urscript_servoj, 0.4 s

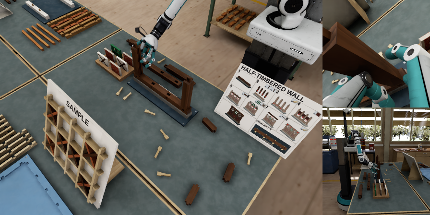R joints 65 66 83 94 53 37, 520 -524 185, 87 1 -49, -49 3 -87, 85, tips 0 28 100, 36 -12 146, 36 49 147, -36 50 147, -37 -12 147. Torso joints 863. Base. Camera 1118 219 1007, -43 -41 -81, -68 73 -1
servoj([1.1410, 1.1538, 1.4532, 1.6402, 0.9253, 0.6528])
rq_move(118)
set_thumb([0.000, 0.028, 0.100])
set_index([0.036, -0.012, 0.146])
set_middle([0.036, 0.049, 0.147])
set_ring([-0.036, 0.050, 0.147])
set_little([-0.037, -0.012, 0.147])
set_torso([0.863])
set_base([0.000, 0.000, 0.0000])

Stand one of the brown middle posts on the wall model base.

servoj([1.1882, 1.0997, 1.5150, 1.5942, 0.9467, 0.6420])
set_index([0.037, -0.012, 0.146])
set_middle([0.036, 0.050, 0.147])
set_ring([-0.036, 0.049, 0.147])
set_base([0.000, 0.000, -0.0003])
